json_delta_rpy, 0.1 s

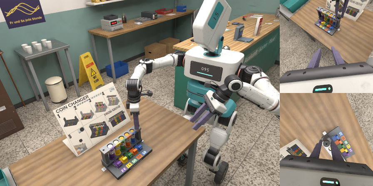R 618 -170 149, 0 0 -100, 75 66 0, 37. L 528 128 245, 39 -43 -82, -75 -66 -1, 45. Base. Camera 1215 419 878, -63 -57 -53, -64 76 -6

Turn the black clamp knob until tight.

{"right": {"rotation": {"roll": 0.0, "pitch": 0.0, "yaw": 11.5}}}
